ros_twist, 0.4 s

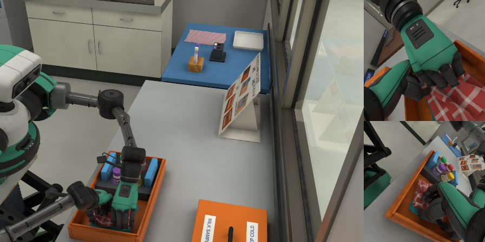R 426 -144 55, 4 0 -100, 1 100 0, 22, tips 15 28 124, 21 65 126, 4 65 126, -12 66 122, -28 68 109. L 507 -142 54, -3 0 -100, 0 100 0, 23, tips 15 -28 124, 21 -66 125, 4 -65 125, -12 -66 122, -28 -68 109. Base. Camera 804 -956 1014, -11 83 -55, 99 16 4

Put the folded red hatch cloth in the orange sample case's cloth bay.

right_twist: {linear: {x: -0.002, y: -0.013, z: 0.147}, angular: {x: 0.00, y: -0.01, z: -0.13}}
right_gripper: {position: 0.036}
right_thumb: {thumb_x: 0.000, thumb_y: -0.018, thumb_z: -0.001}
right_index: {index_x: 0.000, index_y: 0.020, index_z: 0.000}
right_middle: {middle_x: 0.000, middle_y: 0.020, middle_z: 0.000}
right_ring: {ring_x: 0.000, ring_y: 0.019, ring_z: 0.000}
right_little: {little_x: 0.000, little_y: 0.020, little_z: 0.000}
left_twist: {linear: {x: 0.001, y: 0.015, z: 0.147}, angular: {x: 0.01, y: -0.02, z: 0.16}}
left_gripper: {position: 0.037}
left_thumb: {thumb_x: 0.000, thumb_y: 0.018, thumb_z: 0.001}
left_index: {index_x: 0.000, index_y: -0.020, index_z: 0.000}
left_middle: {middle_x: 0.000, middle_y: -0.020, middle_z: 0.000}
left_ring: {ring_x: 0.000, ring_y: -0.020, ring_z: -0.001}
left_little: {little_x: 0.000, little_y: -0.020, little_z: 0.000}
cmd_vel: {linear: {x: 0.000, y: 0.000}, angular: {z: 0.000}}
